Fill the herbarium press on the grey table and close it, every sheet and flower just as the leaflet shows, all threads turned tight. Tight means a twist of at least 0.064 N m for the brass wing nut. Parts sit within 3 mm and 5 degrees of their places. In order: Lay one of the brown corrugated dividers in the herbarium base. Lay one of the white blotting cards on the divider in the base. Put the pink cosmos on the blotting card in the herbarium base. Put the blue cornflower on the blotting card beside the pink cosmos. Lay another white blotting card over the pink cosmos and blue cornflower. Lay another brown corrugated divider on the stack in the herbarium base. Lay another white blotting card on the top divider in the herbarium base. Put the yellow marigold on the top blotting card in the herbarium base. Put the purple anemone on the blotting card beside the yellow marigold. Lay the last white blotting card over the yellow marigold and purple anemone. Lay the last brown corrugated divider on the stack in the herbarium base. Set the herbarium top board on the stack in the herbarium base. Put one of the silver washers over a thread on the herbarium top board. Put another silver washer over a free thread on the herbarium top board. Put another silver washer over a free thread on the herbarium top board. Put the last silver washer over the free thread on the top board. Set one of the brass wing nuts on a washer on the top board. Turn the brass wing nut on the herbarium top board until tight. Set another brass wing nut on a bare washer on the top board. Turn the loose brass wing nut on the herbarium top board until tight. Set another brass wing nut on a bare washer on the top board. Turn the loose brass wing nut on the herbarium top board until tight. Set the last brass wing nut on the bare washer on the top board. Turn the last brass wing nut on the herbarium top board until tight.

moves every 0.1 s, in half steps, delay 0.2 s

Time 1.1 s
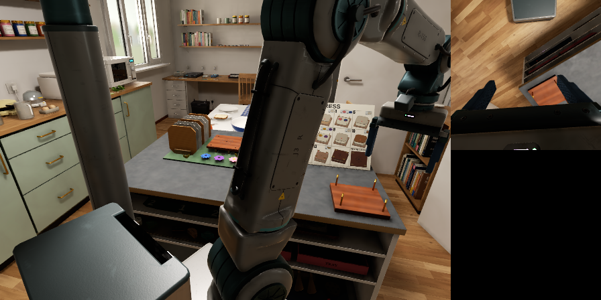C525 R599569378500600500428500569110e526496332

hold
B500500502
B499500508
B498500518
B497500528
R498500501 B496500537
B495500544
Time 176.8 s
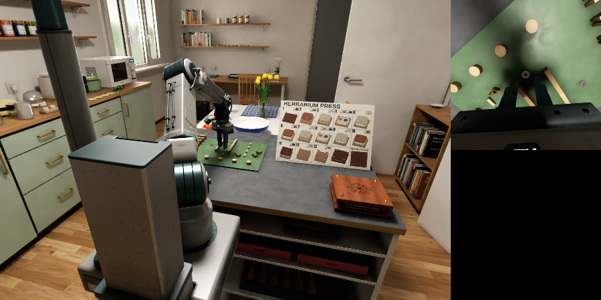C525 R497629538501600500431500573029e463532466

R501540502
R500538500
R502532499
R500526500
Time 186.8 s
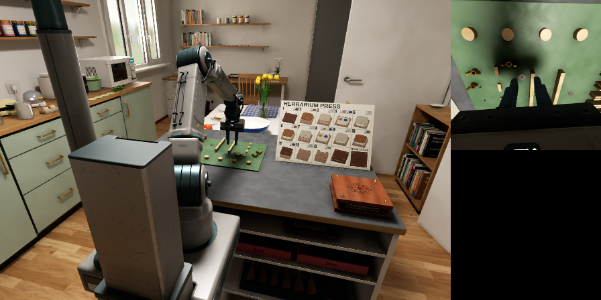C525 R504624541499599517401496514028e473526461

R417512596505478496500
R429512582505482496500
R443510564505486496500
R468504537
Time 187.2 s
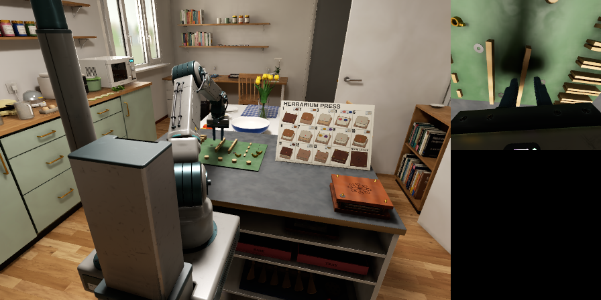C525 R487627561499598519400499498028e467539471

hold
R501500502501500502500
R502500499
R501502502500500500497
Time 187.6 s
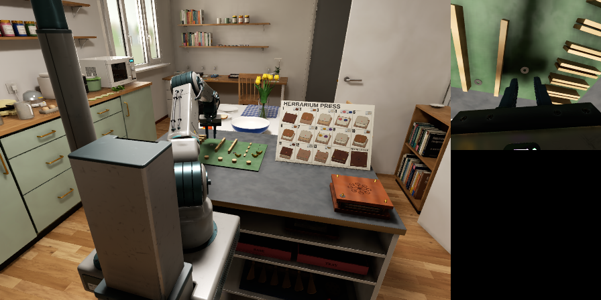C525 R481628568499598520400501494028e466543473

R502514503
R502530506
R503540508
R500540507
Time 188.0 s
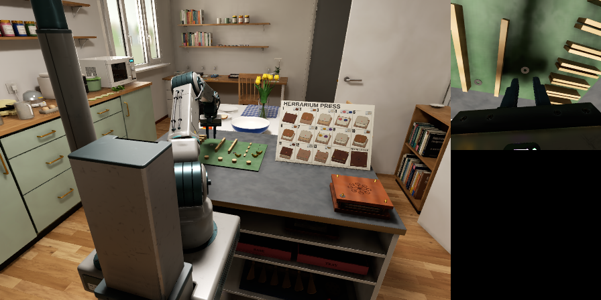C525 R481630568499598521400500494025e467545474

R500534507
R499526506
R500516503
hold
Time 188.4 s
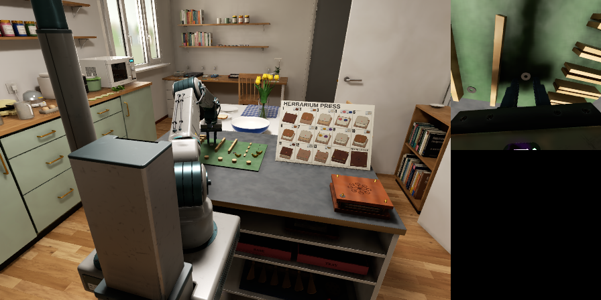C525 R481638570499598520400500494025e467550477

hold
hold
hold
R500500500501500502487
hold
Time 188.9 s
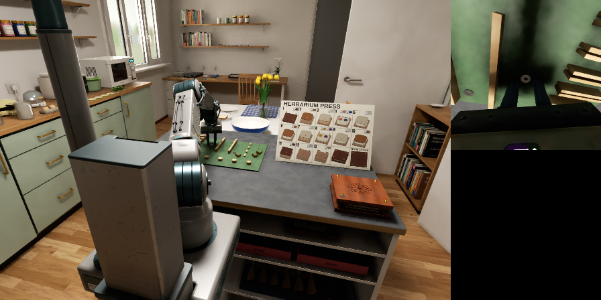C525 R481639570499598521400500494025e467550477

R502500499500500500500
hold
R500500500500500500494
hold
hold
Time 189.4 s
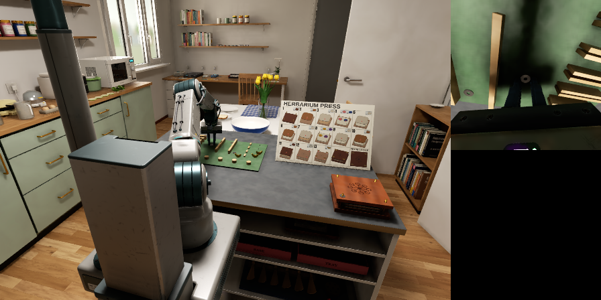C525 R481639570499598521400500494016e467550477

R500482500
R503464498
R523452480498508501500
R546456458497518500500
R573464434496528501500
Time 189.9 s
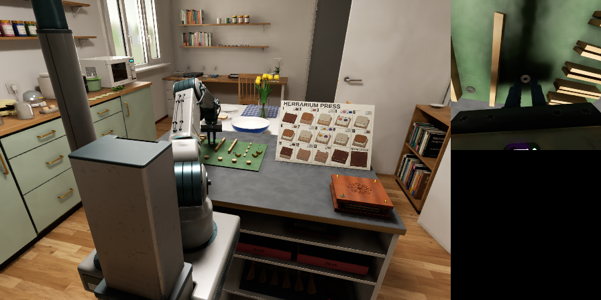C525 R482634569499598521400500494016e468546475

R588474415496536501500e512436460
R601482405494540502500e516440458
R601482405496540501500e520446460
R602482407496540501500e522452460
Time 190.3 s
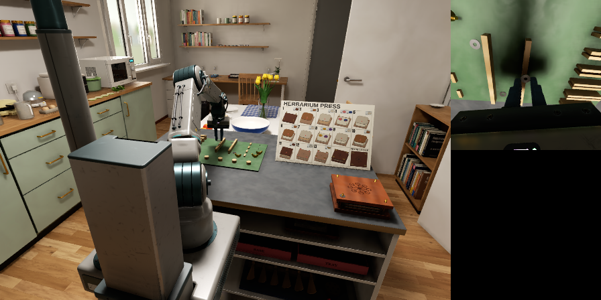C525 R497628555502598519401499516016e470533467

R601484405497540500500e522458463
R601484405497540500500e523462465
R601482405497538500500e525466466
R600482406497538500500
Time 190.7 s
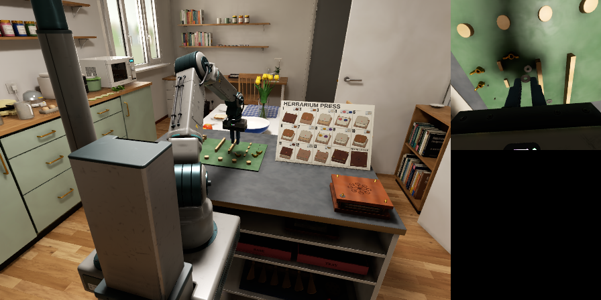C525 R518624536506599516410499543016e475524459

R598484405497538500500
R598486405499536498500
R600486404499536498500
R599486402499536498500
